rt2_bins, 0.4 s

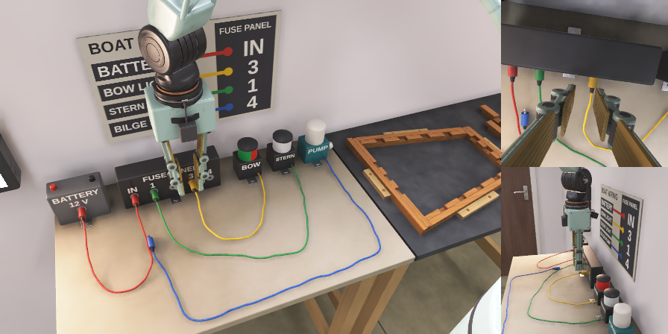R 402 -616 84, 1 0 -100, -100 1 -1, 31. Camera 504 5 735, -27 -66 -70, -93 36 2

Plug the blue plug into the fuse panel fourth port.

0 185 172 123 127 127 133 210
